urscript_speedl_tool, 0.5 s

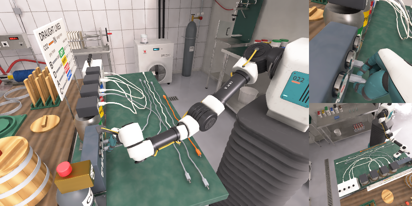R -209 559 475, -47 88 -9, -19 0 98, 5, tips 14 33 124, 16 61 125, 7 45 63, -10 43 56, -22 41 51. Base. Camera 1444, 0 56 83, 100 1 0

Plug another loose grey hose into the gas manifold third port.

speedl(in_tool([0.024, -0.004, 0.010, -0.05, -0.01, 0.09]), a=5)
rq_move(255)
set_thumb([0.008, 0.029, -0.019])
set_index([0.007, -0.028, -0.021])
set_middle([0.000, 0.000, 0.000])
set_ring([0.000, 0.000, 0.000])
set_little([0.000, 0.000, 0.000])
set_base([-0.001, 0.000, -0.001])
